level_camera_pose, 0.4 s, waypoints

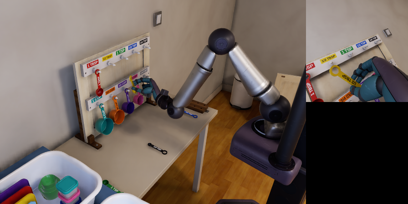R -79 600 1117, -97 10 23, 15 -47 87, 11, tips 15 33 125, 24 59 125, 6 59 126, -10 41 60, -21 41 54. Base. Camera 904, 1 52 85, 100 -1 0
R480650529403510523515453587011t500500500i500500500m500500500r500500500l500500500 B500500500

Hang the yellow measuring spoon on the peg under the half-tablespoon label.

R472645530410502543541478589000t500506498i499498500m500496498l500500499
